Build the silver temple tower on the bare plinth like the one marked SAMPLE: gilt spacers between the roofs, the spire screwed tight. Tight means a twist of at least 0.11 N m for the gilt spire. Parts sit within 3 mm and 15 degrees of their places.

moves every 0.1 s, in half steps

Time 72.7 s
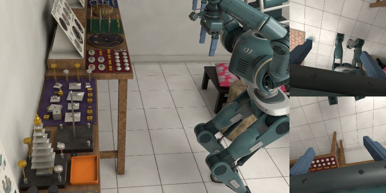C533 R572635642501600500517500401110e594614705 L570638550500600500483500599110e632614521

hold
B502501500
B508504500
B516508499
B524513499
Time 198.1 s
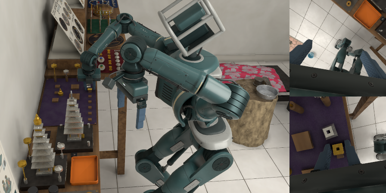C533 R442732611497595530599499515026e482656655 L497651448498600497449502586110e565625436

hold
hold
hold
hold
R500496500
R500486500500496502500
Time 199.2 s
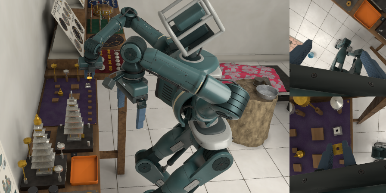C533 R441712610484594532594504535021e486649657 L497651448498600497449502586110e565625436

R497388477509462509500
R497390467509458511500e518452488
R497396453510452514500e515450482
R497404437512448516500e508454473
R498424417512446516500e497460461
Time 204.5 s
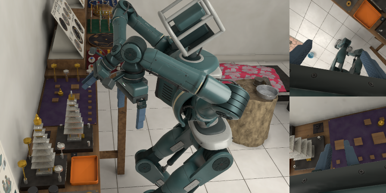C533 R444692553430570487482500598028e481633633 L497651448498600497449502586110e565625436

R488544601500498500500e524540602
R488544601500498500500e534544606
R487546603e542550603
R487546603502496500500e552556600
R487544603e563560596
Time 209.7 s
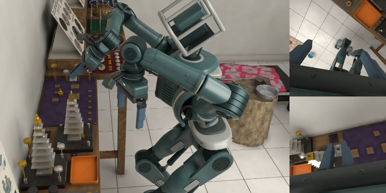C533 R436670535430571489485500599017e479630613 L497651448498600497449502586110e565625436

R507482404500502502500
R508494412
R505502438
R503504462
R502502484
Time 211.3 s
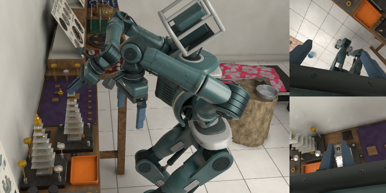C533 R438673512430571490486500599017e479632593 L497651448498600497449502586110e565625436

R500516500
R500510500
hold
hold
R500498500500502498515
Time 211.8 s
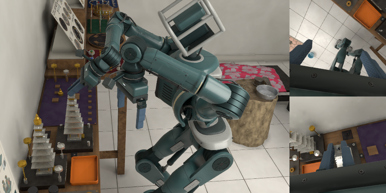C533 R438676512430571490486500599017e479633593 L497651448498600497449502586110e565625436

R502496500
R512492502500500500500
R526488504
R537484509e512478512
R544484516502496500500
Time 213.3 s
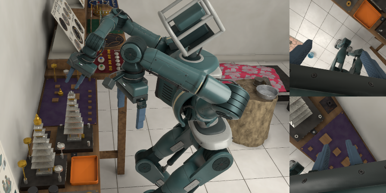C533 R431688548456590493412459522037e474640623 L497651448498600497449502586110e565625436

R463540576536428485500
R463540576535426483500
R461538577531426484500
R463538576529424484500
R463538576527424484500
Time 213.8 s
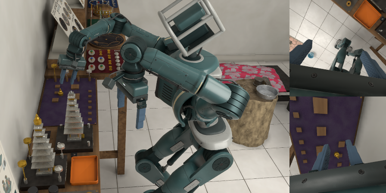C533 R422699568474597496417475451037e473649635 L497651448498600497449502586110e565625436

R463538576523422483500
R463538576519422482500e498524516
R463540578517422482500
R463544576513420482500
R466550570509422481500
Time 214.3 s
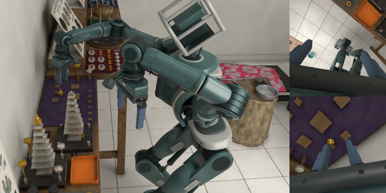C533 R411710588493600498468495405037e472657639 L497651448498600497449502586110e565625436

R472556559508436485500
R480560542506454489500
R489552523503476494500
R495538509
R497520504502498502500
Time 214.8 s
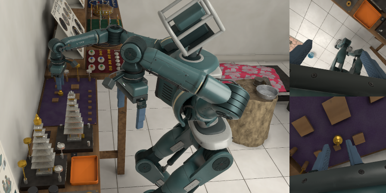C533 R408723596501600500496500400037e471665637 L497651448498600497449502586110e565625436

hold
R500500498500500500500
hold
R500500500
R500508500
R498518500
R496534499
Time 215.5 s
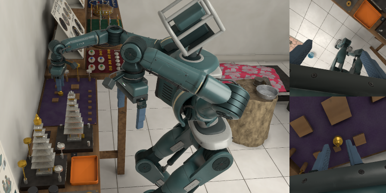C533 R408724596500600500496500400037e470666637 L497651448498600497449502586110e565625436

R496542501
R498538502
R498526502
R498514500
R500506500
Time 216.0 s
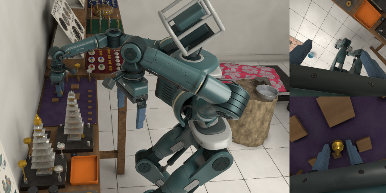C533 R407733596500600500496500400037e470670636 L497651448498600497449502586110e565625436

R500502500
hold
R500500500500500500463
hold
hold
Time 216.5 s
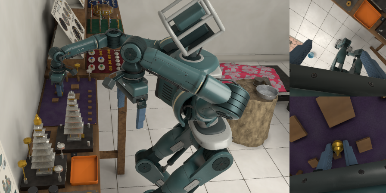C533 R407733596500600500496500400024e470670636 L497651448498600497449502586110e565625436

hold
R500498500
R500488500
R502472498
R509448491500498500500
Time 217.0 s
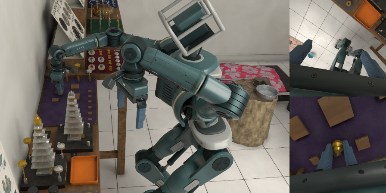C533 R407729596500600500496500400024e470669637 L497651448498600497449502586110e565625436

R516426484500494500500
R528412474500492500500
R540408463500492500500e508450501
R546410458500490500500
R549412456500490498500
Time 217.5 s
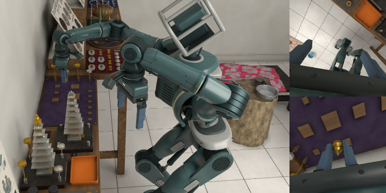C533 R415708588500600500503500400024e472657638 L497651448498600497449502586110e565625436

R549414454500490498500
R549412452500490500500
R549412454500490500500
R549414454500490500500
R549416454500488498500
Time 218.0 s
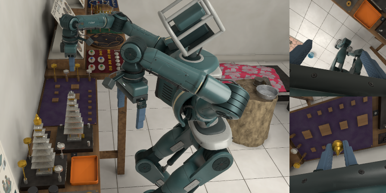C533 R428685576500600500512500401024e474647634 L497651448498600497449502586110e565625436

R549414454500488498500e517442468
R544420458500490500500e523436469
R540428463500492500500e524442471
R530450474498494500500e521456479
R518470484500496500500e514472486
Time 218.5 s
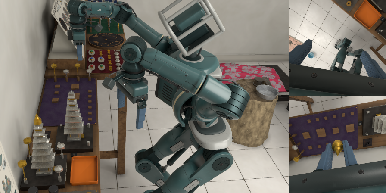C533 R439665566500600500521500402024e479632626 L497651448498600497449502586110e565625436

R507486493500498500500
hold
R500500500
hold
B500500501
B501502510
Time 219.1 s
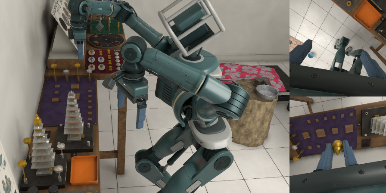C533 R440664565500600500522500402024e480631625 L497651448498600497449502586110e565625436

B504507526
B507512543
B509516556
B510518564
B511518565
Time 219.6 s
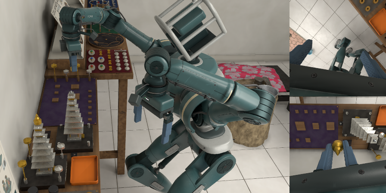C533 R437664534500600500539500408024e467631604 L515651430499600497434502575110e582625431

B510517560
B508514549
B505509533
B502504515
L498498504500500500500
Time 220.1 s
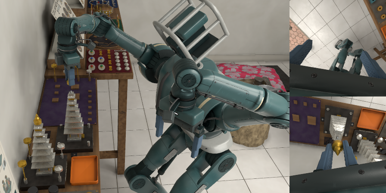C533 R439664512500600500551500414024e458631581 L530651419499600497425502566110e599625429

hold
hold
hold
hold
R500504500
R500508500
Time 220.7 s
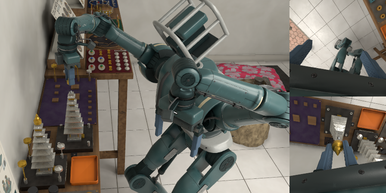C533 R439664512500600500551500414024e458631582 L529651419499600497425502566110e598625429

R500512500
R501512498
R501512498
R499512497
R498512499
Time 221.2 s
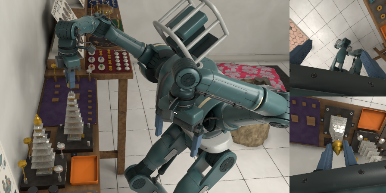C533 R439667512500600500551500414024e457632583 L529651419499600497425502566110e598625429

R500512500
R500510500
R501510498
R501512498
R500512500
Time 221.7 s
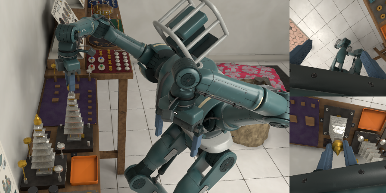C533 R439670512500600500551500414024e456634583 L529651419499600497425502566110e598625429

R500512500
R500510500
R500510500
R498508499
R498506499
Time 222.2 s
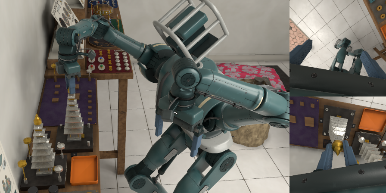C533 R439673512500600500551500414024e456635584 L529651419499600497425502566110e598625429

R498504499
R498504499
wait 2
R499504497500544500500
R499504497500588500500e511484501
R499506497499606502500
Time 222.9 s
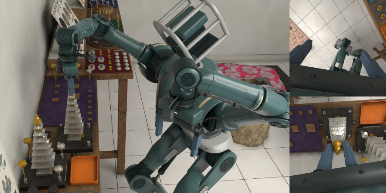C533 R439673512500600500522500403024e457633584 L529651419499600497425502566110e598625429

R499506497500608500500
R499506497498608499500e511480501
R499506497498608499500
R499506497500608500500
R499506497500608500500
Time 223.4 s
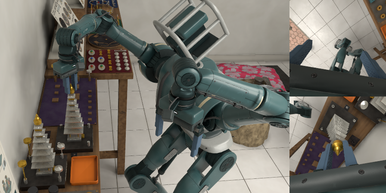C533 R439673512500600500439500421024e460628584 L529650419499600497425502566110e598625429

R499506497499608502500e519478498
R499506497499608502500
R499506497498608499500
R499506497498608499500e518478495
R499506497500608500500
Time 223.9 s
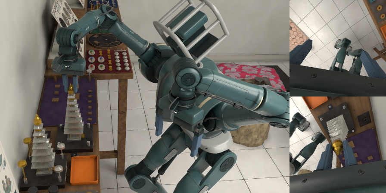C533 R439673512500600500401500516024e464623583 L529650419499600497425502566110e598625429

R499506497500608500500
R500506496500610500500
R499506497500610500500
R499506497500608500500e508492497
R499506497500608500500e500500500
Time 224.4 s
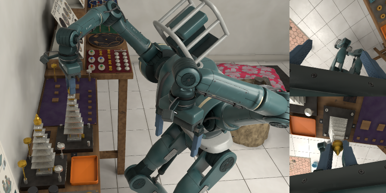C533 R439673512500600500460500591024e468619582 L529650419499600497425502566110e598625429

R499506497498608499500e496504503
R499506497500608500500e500500500
R499506497500608500500e497502501
R499506497499608502500e500500500
R499506497500608500500e500502500
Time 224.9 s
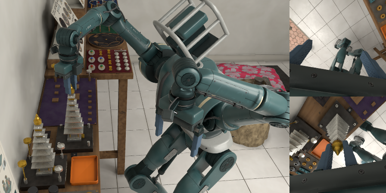C533 R439674512500600501553500584024e468619582 L529650419499600497425502566110e598625429

R499506497498608499500e497502501
R500506496497608501500e502498501
R500506496500602500515
R500506496500566500509
hold
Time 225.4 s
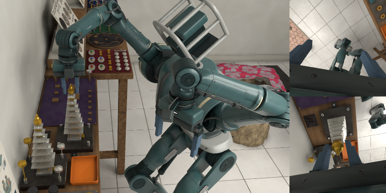C533 R439674512500600501599500514037e470618580 L529651419499600497425502566110e598625429

hold
R501500503500492500500
R500500500500454500500
R500500500500412500500
R499500502500390500500
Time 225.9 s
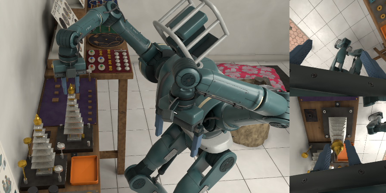C533 R439674512500600500590500544033e468619582 L529650419499600497425502566110e598625429

R499502502500386500500
R500500500500386500500
R500500500500386500500
R499500502500386500500e484518505
R499502502500388500500
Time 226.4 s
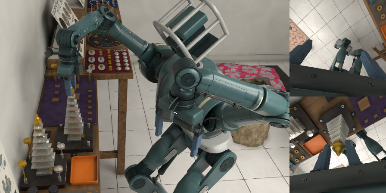C533 R439674512500600500517500598033e462626584 L529651419499600497425502566110e598625429

R499500502502388501500
R498500499500386500500
R498500499500386500500
R500500500500386500500
R500500500500386500500e491516500
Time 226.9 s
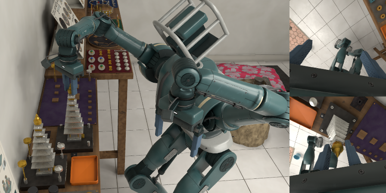C533 R439674512500600500417500556033e457632584 L529651419499600497425502566110e598625429

R500502500500386500500
R500500500500386500500
R500500500500386500500
R498500499500388500500
R498502499502386501500e493514496
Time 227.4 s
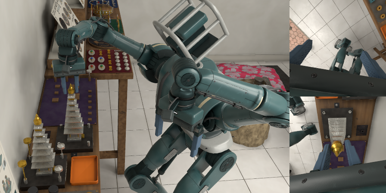C533 R439674512500600500410500457033e454637584 L529650419499600497425502566110e598625429

R500500500502386501500
R502500501500386500500
R500500500500386500500e499502502
R500500500500386500500
R501498498500386500500e499502497
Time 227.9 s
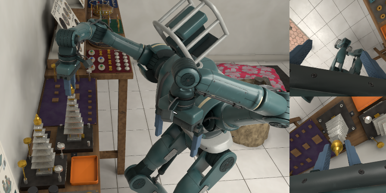C533 R439674512500600500492500400033e453639583 L529650419499600497425502566110e598625429

R500502500502386501500e502496501
R500500500502386501500e504494502
R502500501500394500500
R500502500500432500500
hold
